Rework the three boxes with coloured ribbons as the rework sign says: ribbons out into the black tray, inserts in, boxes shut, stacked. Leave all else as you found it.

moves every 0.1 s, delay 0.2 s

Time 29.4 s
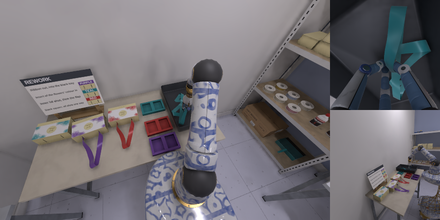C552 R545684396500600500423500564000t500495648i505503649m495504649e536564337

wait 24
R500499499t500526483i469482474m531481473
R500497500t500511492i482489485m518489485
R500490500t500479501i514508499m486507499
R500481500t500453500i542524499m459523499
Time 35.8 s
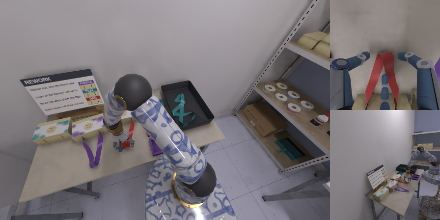C552 R440689332500600500403500523069t500454647i535520647m465520647e482559310

Rt500512500i489494500m511494500
Rt500512500i489494500m511494500
Rt500512500i489494500m510494500
Rt500512500i495497500m504497500
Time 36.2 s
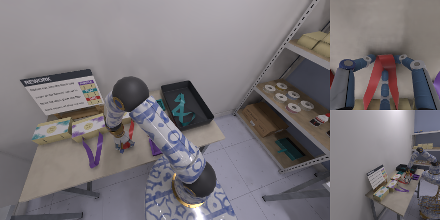C552 R440692332500600500403500523040t500469647i523513647m477513647e480562311

R500500500t500511500i495497500m504497500
Rt500505500m503498500
Rt500503498i495497497m505497498
Rt500510495i485491492m514492493
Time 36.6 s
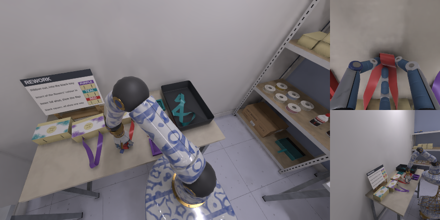C552 R440692332500600500403500523019t500483647i515509647m485509647e480562311

Rt500515492i480488487m519489488
Rt500511495i486492492m514492492
Rt500505498i491497495m509497495
Rt500506497i489496494m511496494
